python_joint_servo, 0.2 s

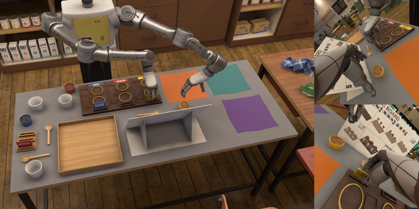R joints 101 -3 -81 63 -122 81 -88, 565 287 891, 6 0 -100, 100 0 6, 17, tips 16 34 134, 26 67 135, 7 67 135, -11 43 71. L joints 61 62 -27 57 105 -107 -77, 665 493 974, 0 0 -100, 1 100 0, 104, tips 9 10 133, 25 -112 135, 6 -113 135, -11 -113 131. Torso joints 644. Base. Camera 1811 -68 2231, -64 20 -74, 26 97 3
right.servo_j([1.765, -0.060, -1.420, 1.101, -2.133, 1.406, -1.536])
right.gripper.move(0.017)
right.move_thumb(0.016, 0.034, 0.134)
right.move_index(0.026, 0.067, 0.135)
right.move_middle(0.007, 0.067, 0.135)
right.move_ring(-0.011, 0.043, 0.071)
left.servo_j([1.066, 1.082, -0.466, 1.003, 1.836, -1.866, -1.352])
left.gripper.move(0.104)
left.move_thumb(0.009, 0.010, 0.133)
left.move_index(0.025, -0.112, 0.135)
left.move_middle(0.006, -0.113, 0.135)
left.move_ring(-0.011, -0.113, 0.131)
torso.move(0.644)
base.move(0.000, 0.000, 0.000)

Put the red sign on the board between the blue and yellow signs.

right.servo_j([1.768, -0.058, -1.418, 1.103, -2.131, 1.408, -1.537])
right.move_thumb(0.016, 0.033, 0.134)
